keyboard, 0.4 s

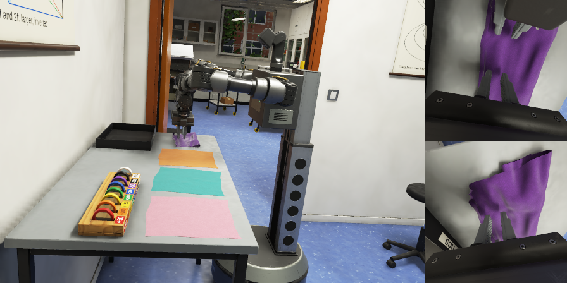R -141 429 1842, 3 97 -22, 99 0 15, 19. L -128 429 1753, -3 97 22, 99 0 15, 20. Base. Camera 464, 2 25 97, 100 -9 0

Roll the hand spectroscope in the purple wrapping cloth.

R> d29 r13 w3 z15 L> d28 r12 w6 z14
